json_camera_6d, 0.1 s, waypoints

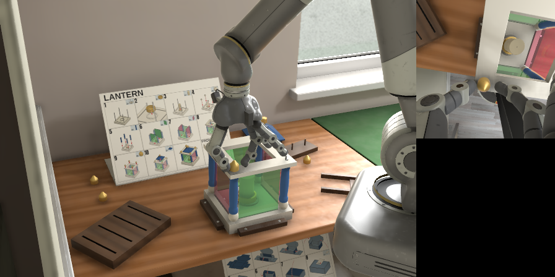R 67 54 1227, 1 90 44, 89 -21 41, 32, tips 0 -29 176, 30 117 164, 0 27 178, -30 120 161. Base. Camera 793, -1 -90 -44
{"arm": {"position": [0.067, 0.054, 1.227], "rotation": [-0.464, -0.385, 0.798, 0.886, -0.214, 0.412], "gripper": 0.032, "thumb": [0.000, -0.029, 0.176], "index": [0.030, 0.117, 0.164], "middle": [0.000, 0.027, 0.178], "ring": [-0.030, 0.120, 0.161]}, "base": [0.000, 0.000, 0.000]}

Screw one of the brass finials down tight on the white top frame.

{"arm": {"position": [0.067, 0.055, 1.227], "rotation": [-0.784, -0.266, 0.561, 0.621, -0.353, 0.700], "gripper": 0.033, "thumb": [0.000, -0.029, 0.176], "index": [0.030, 0.124, 0.158], "middle": [0.000, 0.027, 0.178], "ring": [-0.030, 0.124, 0.157]}, "base": [0.000, 0.000, 0.000]}
